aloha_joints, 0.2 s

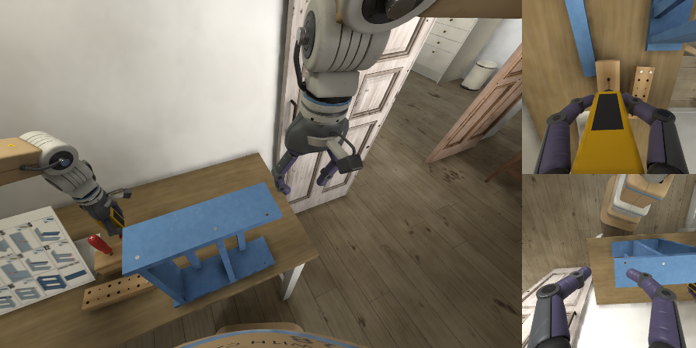R joints 122 8 -94 101 -84 31 79, 335 -88 512, 0 0 -100, -25 97 0, 52, tips 0 -35 146, 0 34 147. L joints 84 42 -118 66 -58 8 140, 430 425 214, 0 -1 -100, -92 -39 0, 34, tips 0 25 145, 0 -26 146. Torso joints 745. Base. Camera 95 0 813, 66 -2 -75, -4 -100 0
[1.459, 0.734, -2.051, 1.151, -1.020, 0.144, 2.444, 0.27, 0.000, 0.025, 0.145, 0.000, -0.026, 0.146, 2.130, 0.138, -1.647, 1.761, -1.462, 0.539, 1.382, 0.42, 0.000, -0.035, 0.146, 0.000, 0.034, 0.147, 0.745, 0.000, 0.000, 0.000]

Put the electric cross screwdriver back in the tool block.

[1.456, 0.705, -2.080, 1.140, -1.000, 0.141, 2.468, 0.16, 0.000, -0.013, 0.126, 0.000, 0.026, 0.114, 2.130, 0.139, -1.647, 1.761, -1.462, 0.540, 1.381, 0.42, 0.000, -0.035, 0.146, 0.000, 0.034, 0.146, 0.745, 0.000, 0.000, 0.000]
